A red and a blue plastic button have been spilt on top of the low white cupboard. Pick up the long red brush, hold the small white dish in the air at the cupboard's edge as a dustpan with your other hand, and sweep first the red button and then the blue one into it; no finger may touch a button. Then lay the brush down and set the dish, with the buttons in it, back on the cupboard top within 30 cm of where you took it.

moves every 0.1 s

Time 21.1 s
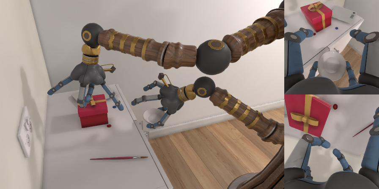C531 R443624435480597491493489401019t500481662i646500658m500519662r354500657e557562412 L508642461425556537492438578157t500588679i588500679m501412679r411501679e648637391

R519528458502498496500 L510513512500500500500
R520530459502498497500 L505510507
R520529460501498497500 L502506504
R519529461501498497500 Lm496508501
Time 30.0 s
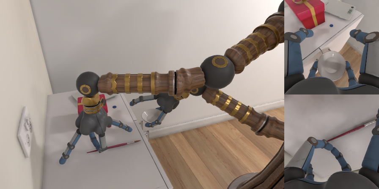C531 R456655409499600500559500419000t500492662i649500654m500510662r363500665e562575411 L505649471428560536490440579158t500588679i588500679m500411679r411500680e644633397

Rr499500499
Rr499500499 Lr514492500
R502499500500500500500
Rt500496501i497500503m500502500r491500493
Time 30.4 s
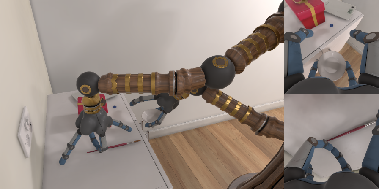C531 R456655409499600499560500420000t500492662i649500654m500510662r362500664e562575410 L505649471428560536490440579158t500588679i588500679m500410679r412500679e644633396

R502499500500501500500t500490501m500508500 Lm491514500r513492500
R501499500500502500500t500489501m500510500
R500499501500504500500 Lm492515500
R500499502500507500500
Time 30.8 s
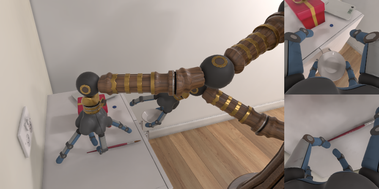C531 R456655409499600499556500417018t500481663i646500657m500519662r354500658e561574411 L505649471428560536490440579157t500588679i588500679m500411679r411500679e644633396

R500500502500508500500
R500501502500509500500
R499501502500510500500
R499501503500510500500 Lr513491500
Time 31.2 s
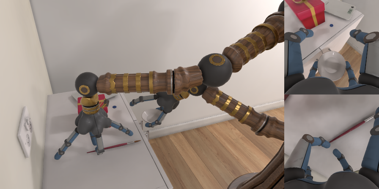C531 R455656410499600499543500410020t500481663i646500657m500520662r354500658e560574413 L505649471428560536490440579157t500588679i588500679m500412679r411500679e644633396

R500501503500509500500
R500502503500509500500 Lm491514501
R500503502500508500500
R500505501500505500500
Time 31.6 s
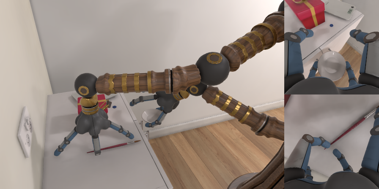C531 R454658411500600499531500405020t500481663i646500657m500520662r354500658e559573414 L505649471428560536490440579157t500588679i588500679m500411679r411500679e644633396

R501507500500503500500 Lr514492501
R502508500
R502508500
R502506500
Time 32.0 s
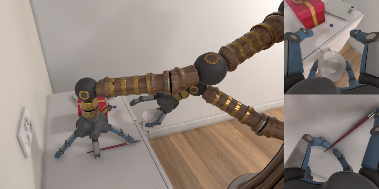C531 R454662411500600500529500404020t500481663i646500657m500520662r354500658e558574417 L505649471428560536490440579157t500588679i588500679m500412679r411500679e644633396

R502503500
R502501500 Lr515491501
hold
R502500499
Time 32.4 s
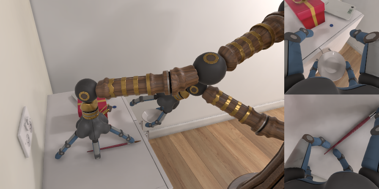C531 R454663412500600500529500404019t500481662i647500656m500520662r354500658e557575418 L505649471428560536490440579157t500588679i588500679m500411679r411500679e644633396

Rt500499501
R502500499500500501500i498500502
Rt500501501m500499501
Rt500504501i499500501m500496501
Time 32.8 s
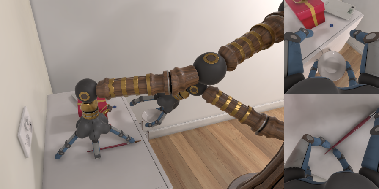C531 R454663411500600500529500404018t500482663i647500657m500520663r354500658e558575417 L505649471428560536490440579157t500588679i588500679m500411679r411500679e644633396

Rt500505500
R502501500t500505500m500495500
Rt500505500m500495500
Rt500505500m500495500
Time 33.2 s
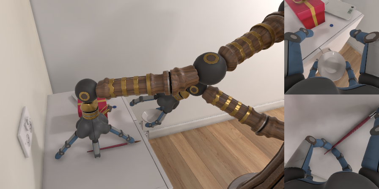C531 R454663411500600500529500404005t500489662i647500656m500513662r354500658e558575417 L505649471428560536490440579157t500588679i588500679m500411679r411500679e644633396

Rt500504500m500495500
Rt500504500m500496500
Rt500500499i498500502m500499499 Lr515492501
Rt500501498i493500506m500497497r504500504
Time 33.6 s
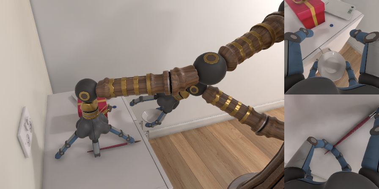C531 R454663411500600500529500404001t500491662i647500656m500511662r354500658e558575417 L505649471428560536490440579157t500588679i588500679m500411679r411500679e644633396

Rr507500506
Rt500503499m501496498r508500506 Lr515491501
Ri493500506r508500506
Ri493500506r508500506
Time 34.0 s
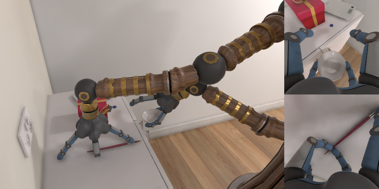C531 R454663411500600500529500404000t500491662i646500657m500511662r361500663e557574418 L505649471428560536490440579157t500588679i588500679m500411679r411500679e644633396

hold
R502502500r508500506
hold
hold
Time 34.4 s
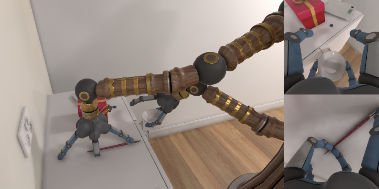C531 R454663411500600500529500404000t500491663i646500657m500511662r363500665e557575418 L505649471428560536490440579157t500588679i588500679m500411679r411500679e644633396

R502502499i501500499m500497498r499500499
Rr497500498 Lm491515501
Ri501500499
Ri501500499
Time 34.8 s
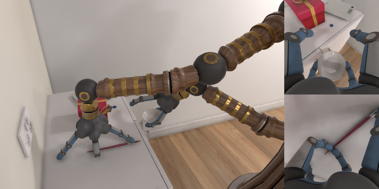C531 R454663411500600500529500404000t500491662i648500656m500511662r359500662e557575418 L505649471428560536490440579157t500588679i588500679m500411679r411500679e644633396

Ri501500499r499500499 Lm491515500r516491500
R502501500i501500499m500498499
Ri501500499
hold
Ri501500499r502500502
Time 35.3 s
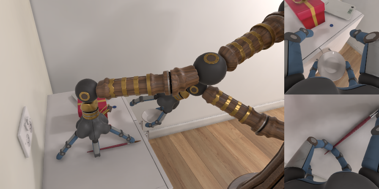C531 R454663411500600500529500404000t500492662i649500654m500511662r359500662e558575417 L505649471428560536490440579158t500588679i588500679m500411679r412500679e644633396

hold
Ri501500499
Ri501500499m500498499r499500499 Lm491516501r515491501
hold
R502500500i501500499
